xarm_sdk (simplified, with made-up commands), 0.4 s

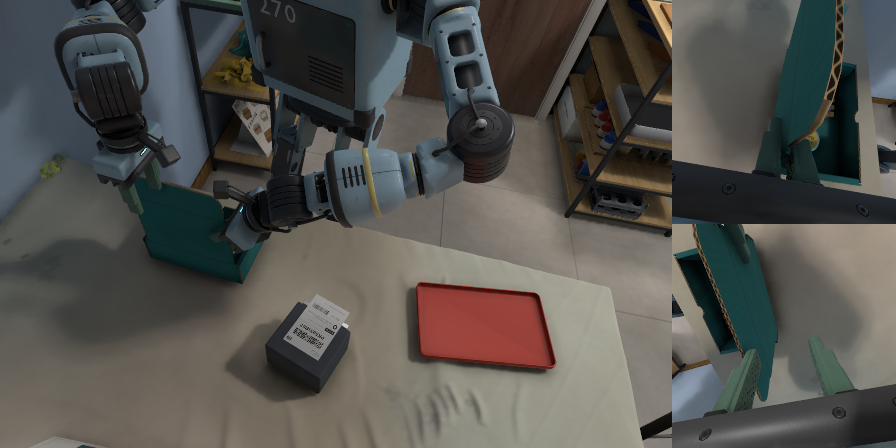R 545 -14 269, 1 -2 -100, 97 24 0, 50. L 483 77 161, 15 -68 -71, -98 -22 0, 7. Base. Camera 866 504 863, -58 -28 -77, -50 86 7
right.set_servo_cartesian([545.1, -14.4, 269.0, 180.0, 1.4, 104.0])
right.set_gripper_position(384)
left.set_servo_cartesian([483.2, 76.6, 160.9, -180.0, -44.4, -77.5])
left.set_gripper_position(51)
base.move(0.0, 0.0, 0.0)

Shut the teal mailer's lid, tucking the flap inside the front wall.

right.set_servo_cartesian([519.2, -20.9, 242.2, 179.7, 1.3, 103.9])
right.set_gripper_position(529)
left.set_servo_cartesian([482.5, 76.2, 158.0, -180.4, -44.3, -77.2])
left.set_gripper_position(0)
base.move(0.1, 0.0, 0.0)
